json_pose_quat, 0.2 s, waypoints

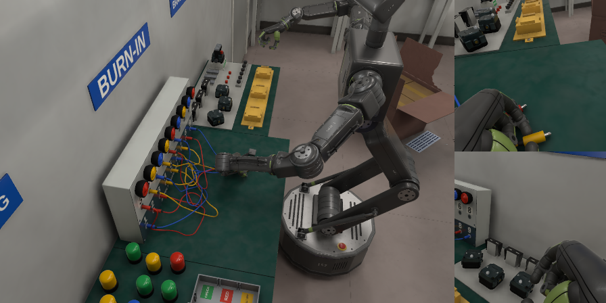R 440 -329 238, 13 55 -82, 92 24 31, 10, tips 18 29 106, 18 65 108, 7 43 74, -10 41 66, -21 39 59. L 426 288 -4, -40 -16 -90, -35 93 -1, 0, tips 18 -35 106, 19 -57 107, 7 -44 64, -10 -41 57, -22 -41 51. Base. Camera 283 1298 1030, 15 -72 -67, -98 -21 1
{"right": {"position": [0.440, -0.329, 0.238], "rotation": [0.112, -0.551, -0.780, -0.275], "gripper": 0.010, "thumb": [0.018, 0.029, 0.106], "index": [0.018, 0.065, 0.108], "middle": [0.007, 0.043, 0.074], "ring": [-0.010, 0.041, 0.066], "little": [-0.021, 0.039, 0.059]}, "left": {"position": [0.426, 0.288, -0.004], "rotation": [0.218, 0.174, -0.959, 0.046], "gripper": 0.000, "thumb": [0.018, -0.035, 0.106], "index": [0.019, -0.057, 0.107], "middle": [0.007, -0.044, 0.064], "ring": [-0.010, -0.041, 0.057], "little": [-0.022, -0.041, 0.051]}, "base": [0.000, 0.000, 0.000]}

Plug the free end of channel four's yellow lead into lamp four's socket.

{"right": {"position": [0.440, -0.329, 0.237], "index": [0.017, 0.065, 0.108], "ring": [-0.010, 0.040, 0.067]}, "left": {"position": [0.427, 0.288, 0.000], "rotation": [0.219, 0.174, -0.959, 0.045], "thumb": [0.019, -0.049, 0.099], "index": [0.022, -0.044, 0.100], "middle": [0.007, -0.045, 0.063], "ring": [-0.011, -0.043, 0.056], "little": [-0.021, -0.041, 0.051]}}
